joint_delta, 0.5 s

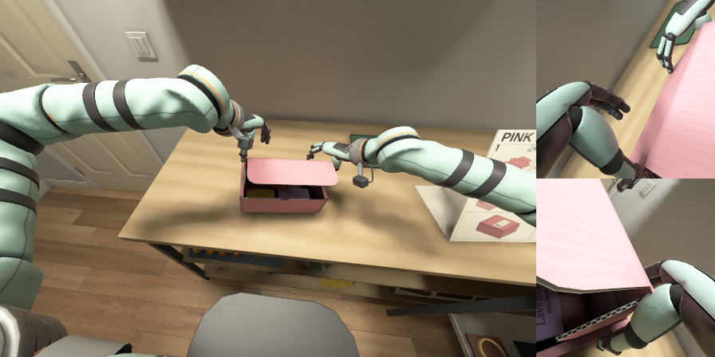R joints 65 64 -57 115 76 -47 38, 510 -94 123, 15 23 -96, 66 70 27, 61, tips 11 4 105, 17 79 105, 3 76 106. L joints 90 63 -65 124 89 -81 86, 472 77 209, 5 -7 -100, -90 43 -8, 67, tips 0 4 102, 18 -75 106, 3 -76 106. Torso joints 239. Base. Head 6 44. Camera 141 10 509, 62 8 -78, 11 -99 -1

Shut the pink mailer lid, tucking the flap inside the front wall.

R506492494498492485517501t503498500i500497500m500501500 L636364400458597329794486t519485502i499501500m500499500 B500500500
